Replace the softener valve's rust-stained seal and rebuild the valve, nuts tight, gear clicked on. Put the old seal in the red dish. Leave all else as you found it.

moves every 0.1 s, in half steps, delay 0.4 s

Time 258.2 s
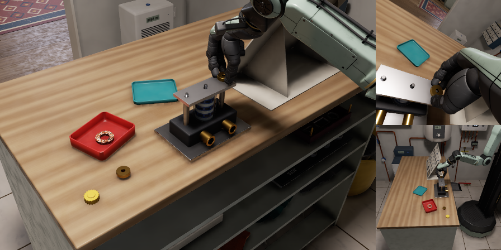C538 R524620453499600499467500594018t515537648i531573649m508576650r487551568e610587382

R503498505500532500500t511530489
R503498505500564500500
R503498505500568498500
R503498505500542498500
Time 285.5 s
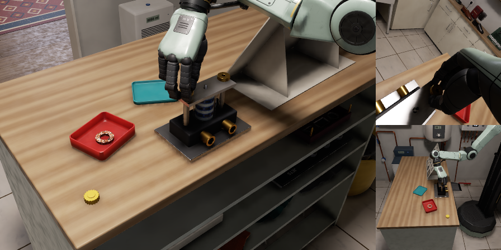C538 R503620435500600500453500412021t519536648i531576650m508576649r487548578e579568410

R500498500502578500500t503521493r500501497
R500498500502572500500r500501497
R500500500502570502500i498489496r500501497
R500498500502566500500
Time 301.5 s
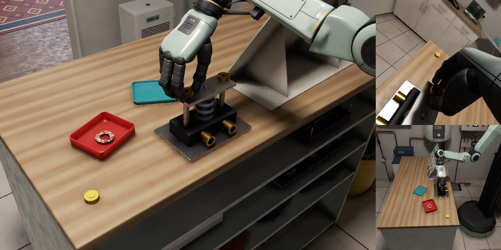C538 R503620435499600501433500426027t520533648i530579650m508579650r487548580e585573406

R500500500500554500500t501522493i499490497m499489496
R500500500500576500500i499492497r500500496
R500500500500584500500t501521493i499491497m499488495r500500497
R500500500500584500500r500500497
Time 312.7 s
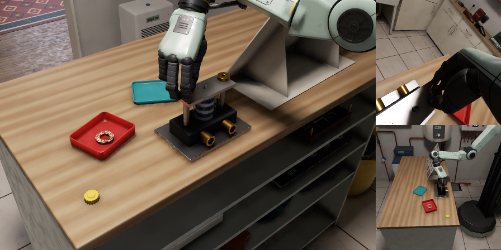C538 R503620435500600500458500409022t520535649i531576650m508576649r487548579e578567411

R500498500500582502500r500501497
R500498500502578502500
R500498500502574500500m500487495r500501497
R500498500502570500500
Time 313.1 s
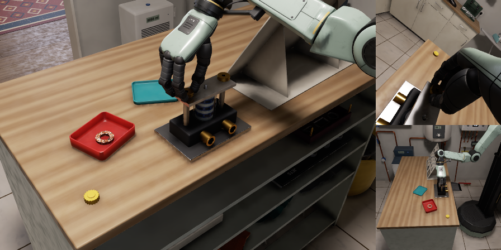C538 R503620435500600500419500441019t519538648i531575649m507575649r487548574e589576403

R498498500502568500500r500501497
R500498500502566500500
R500498502500564502500
R500498502500564500500r500501499
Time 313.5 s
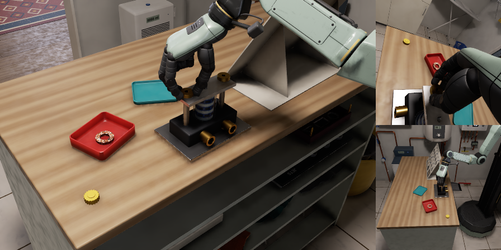C538 R503620435500600500401500490019t519538648i531575649m507575649r487549571e600583391

R500498502502564500500
R500498502502564500500
R502498502500566500500
R501498504500564498500
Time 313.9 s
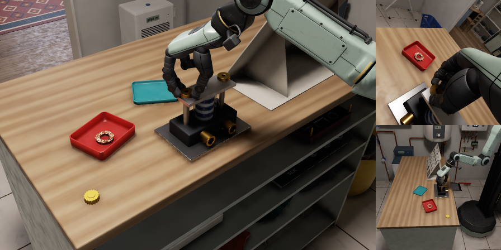C538 R503620435500600499411500546019t519538648i531575649m507575649r487550568e604586384

R501498504500550498500
R504498503500536498500t508529489m500486494
R504498503500520498500
hold
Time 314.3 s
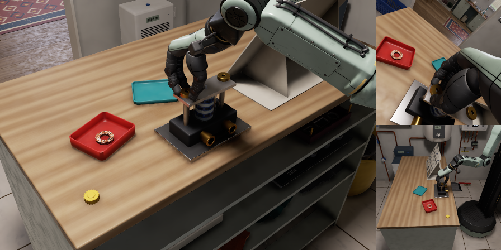C538 R503620435499600500438500578019t518538648i532575649m507575649r487551567e601585381

Rt511529490
hold
Rt508521493i498490497m499490496
Rt502506498i499497499m500497499
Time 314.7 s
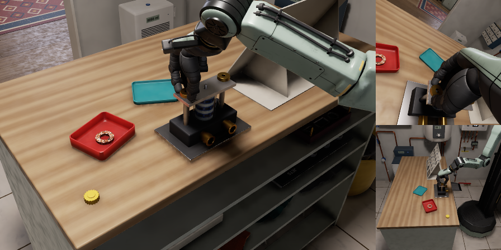C538 R502620435499600500467499594019t515537648i532574649m508576649r487551567e596584381

Rt499500500i500501500m500501500
Rt499500500
Rt500501500i500501500m500501500
Rt500500499i500501500m500501500
Rt500498500i500503500m500504500
Rt502494500i499507500m500506500r500498504
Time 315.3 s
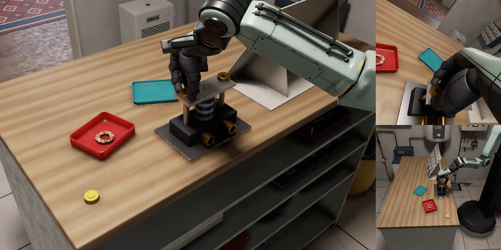C538 R503620435500600501468499595022t515535648i532575649m509576650r487551567e596584381

Rt503495500i499505500r500497507
Rt503497500r500498509
Rt502500500r500499507
R500500500r500500505
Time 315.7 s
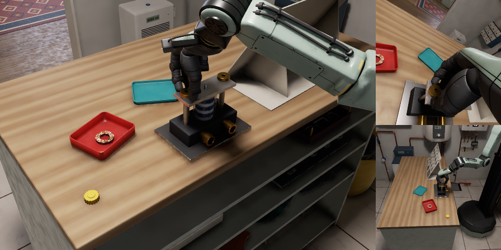C538 R503620435500600500468500595025t515534648i532577650m509578650r487551567e596584381

Rt501500500r500500503
hold
Rr500500501
R500498500t501499500i500501500m500501500
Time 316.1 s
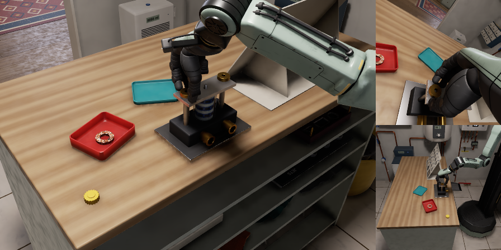C538 R503620435500600500468500595034t518530648i531582650m509583650r487548577e596584381

R500490500
R500480500
R500468500
R500460500
R500464500
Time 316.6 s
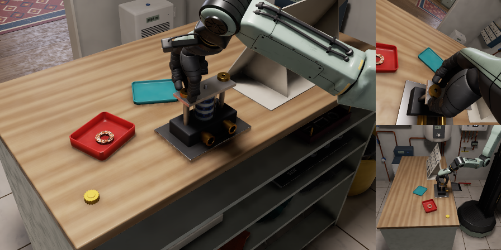C538 R503620435500600500468500595035t519529648i531583650m509583650r487548579e596584381

R500476500
hold
R500498500
hold
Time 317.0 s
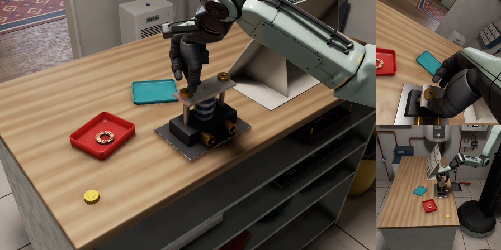C538 R503612435500600500468500595036t519529648i531583650m509584650r487548579e594583382

hold
Rt500500501i500501501
Rt500494502i499508502m499494497
Rt500482503i496521503m498480482
Rt500469501i492532500m499471461
Rt500467498i493530497m500478451
Rt500477496i493519495m501492466
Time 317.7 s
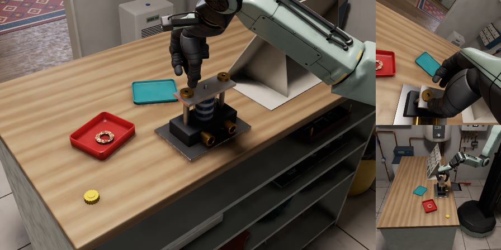C538 R503610435500600500468500595037t519528649i531584650m509583650r487548579e593583382

Ri496508497m501498485
Rm501499493
Rm500500495
Rm500500496
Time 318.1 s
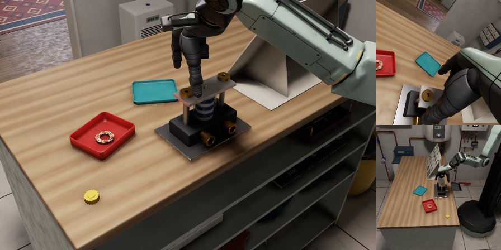C538 R503610435500600500468500595073t519494649i523620650m507553602r487548579e593583382

R498502498t500506501i499492502
R490508490500498500500t500510501i499488502
R478516478500494500500t500512501i500487501
R460530462500492500500t500511500i500489500
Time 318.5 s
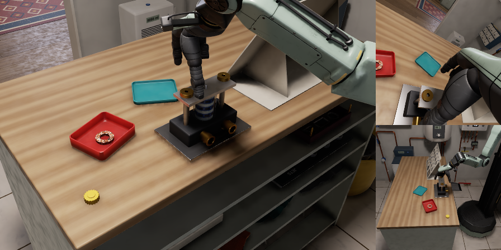C538 R503610435500600500468500595082t519487647i520625648m508552591r487548579e593583382

R446542450500490502500t500510500i500490500
R438548440500486502500t500510500i500490496
R434550435500486500500t500510496i500489490
R434552435500486500500t501511489i502490485
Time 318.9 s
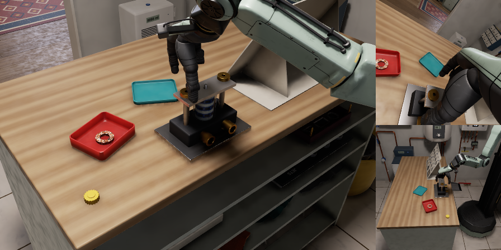C538 R500613432500600500466500594064t519499649i519611650m508552590r487548579e593583381

R433552435500484502500t502510484i503491485
R433552435500484502500t502508484i502497492
R433550435500486502500i501497496
R433552435498486502500t500505496i500497499
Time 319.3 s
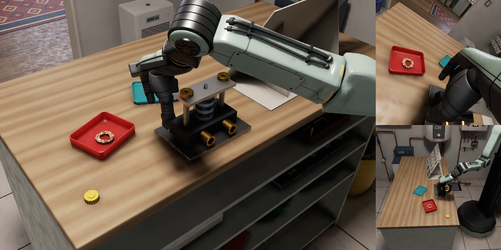C538 R486624418501600500457500590042t520513647i520595643m508552590r487548579e587581378

R434550435497486504500
R440546440499486504500
R446540448500488502500t500499501i500497499
R458530460500492502500t500497500i500499500
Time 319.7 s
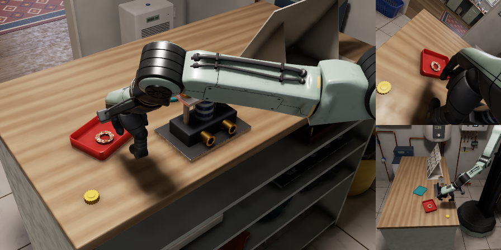C538 R471636404501600500447500585029t522523629i522589631m508552590r487548580e578576375

R472520473500494502500t501501500
R488510488i500501500
hold
hold
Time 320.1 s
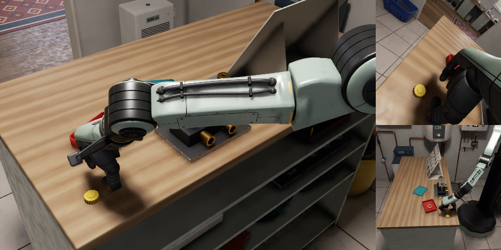C538 R460645393501600500440500580025t522525629i522586630m508552590r487548580e565569371

hold
R498500500
R496506499
R496514497
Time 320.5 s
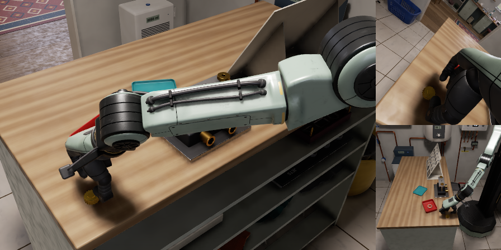C538 R456647389500600500438500578024t523526629i522586630m508552590r487548580e561565370

R498524498
R498534500
R498538500
R498530500
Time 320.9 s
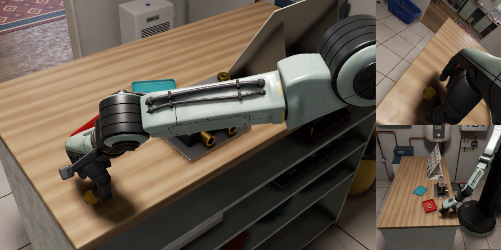C538 R456648389500600500438500578024t523526629i522586630m508552590r487548580e560565370

R500518500
hold
hold
hold
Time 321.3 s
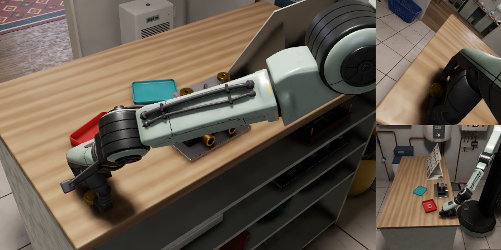C538 R455656389500600500438500578024t523526629i522586630m508552590r487548580e555560369

Rt500503500i500497501
Rt500505500i501496501
Ri501495501
Rt500503500i501495500
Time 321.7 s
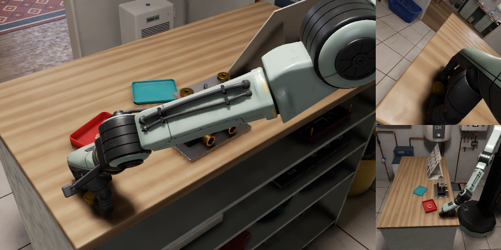C538 R455657389500600500438500578024t523526629i522586630m508552590r487548580e553557369

Ri500495500
Rt499502500i500495500
Rt499503500i500495500
Rt500500499i500498499
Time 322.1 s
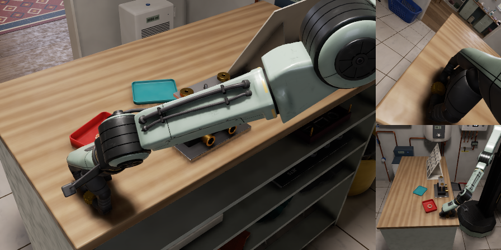C538 R455657389500600500438500578017t523531629i523581631m508552590r487548580e553557369

Rt501505497i501495497m500500497r500500498
Rt502509496i502491496m500500496r500500496
Rt501511496i502490496m500500496
Rt501511497i502489496m500500496r500500496
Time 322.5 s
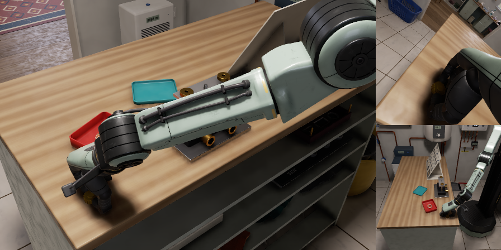C538 R455657389500600500438500578013t522532629i523577631m508552589r487548580e553557369

Ri502488496m500500496r500500497
Rm500500496r500500497
Rt502511495m500500496r500501497
R500494500
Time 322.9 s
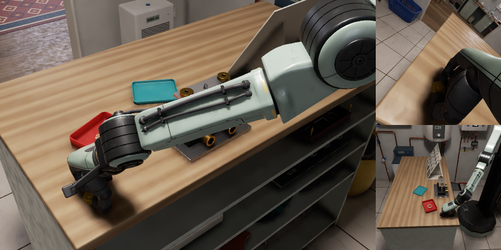C538 R456657389500600500438500578011t522534628i524576630m508552585r487548576e553557369

R500480500m500500496r500501497
R505468505
R516464513i501488494m500501498r500501497
R525466521
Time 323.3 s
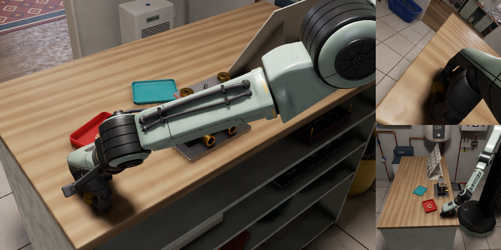C538 R455657389500600500438500578011t522534629i524576631m508552580r487549572e553557369

R526466525
R531462532m500501499r500501499
R540458538
R549456545500500500500
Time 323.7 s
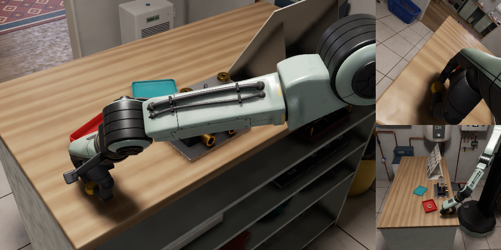C538 R457650390500600500438500578011t522535629i524576631m508553576r487550568e560564370

R555448553
R560442560
R562440560
R562440560
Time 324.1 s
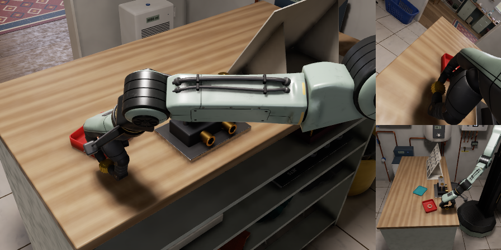C538 R465641398499600500438500578011t522535629i524576631m508554576r487551567e572573373

R564440562
R566444563
R569456567
R572468572
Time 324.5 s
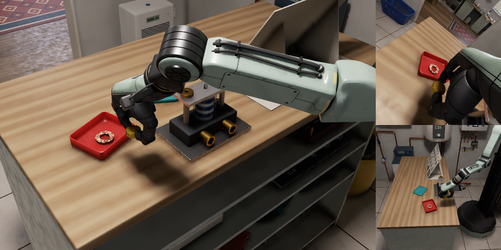C538 R478628410499600500437499578011t522535629i524576631m508554575r487551567e585580377

R574484572
R574496572
R571508570
R564516560
